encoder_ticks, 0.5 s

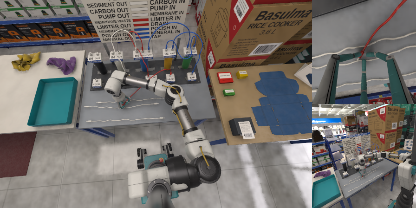R joints 89 -1 -85 66 -101 91 26, 556 179 781, 0 0 -100, -75 -66 0, 17, tips 0 -16 200, 13 7 200, -12 7 199. Torso joints 242. Base. Camera 156 -11 1739, 35 -6 -93, -16 -99 0
3063,2033,1082,2796,903,3083,2338,17,0,-16,200,13,7,200,-12,7,199,242,0,0,2048

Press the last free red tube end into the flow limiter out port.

3062,2015,1083,2757,903,3085,2371,15,0,-14,200,12,8,199,-12,7,199,242,0,0,2048
